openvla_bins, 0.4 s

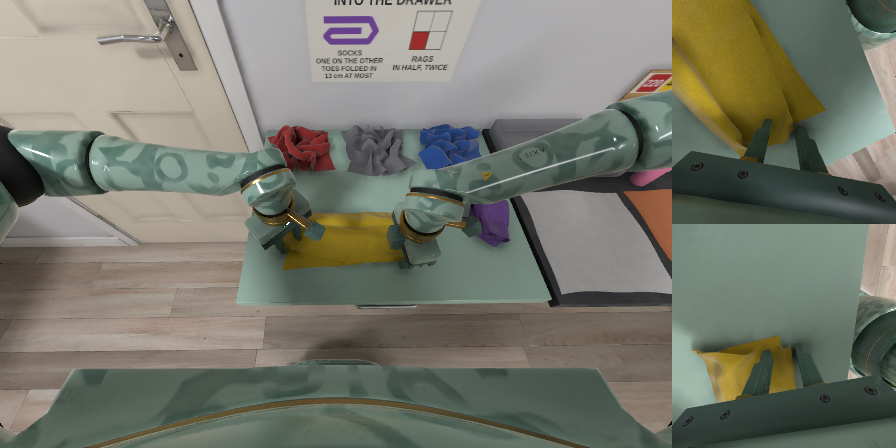R 139 64 535, 1 49 87, 16 86 -49, 32. L -102 38 549, 1 50 87, -73 59 -34, 34. Base. Head 0 60. Camera 1271, 0 -50 -87

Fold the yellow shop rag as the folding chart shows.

128 128 128 128 128 128 63 128 128 128 128 128 128 63 128 128 128 128 128
